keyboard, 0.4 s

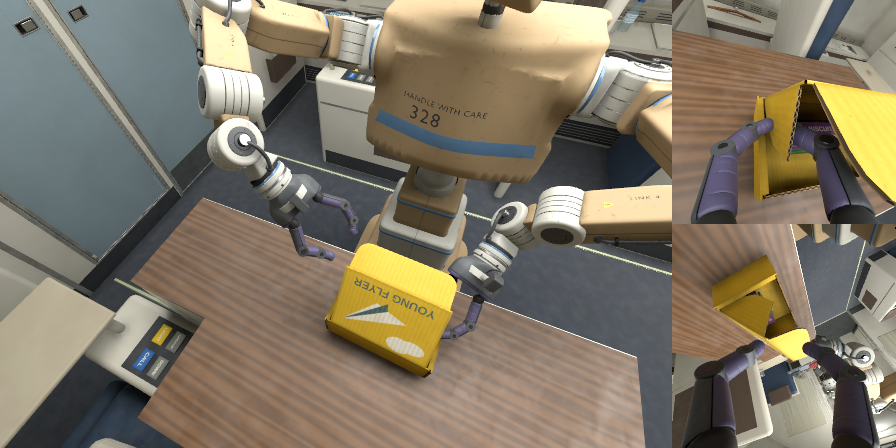R -10 470 285, 62 75 -24, 68 -36 64, 43, tips 0 -30 146, 0 30 146. L 161 580 164, -63 50 -60, -78 -34 53, 0, tips 0 -3 143, 0 -19 145. Base. Camera 683, -3 82 57, 100 4 0

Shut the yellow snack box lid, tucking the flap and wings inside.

R> d64 s38 k4 q16 j5 x1
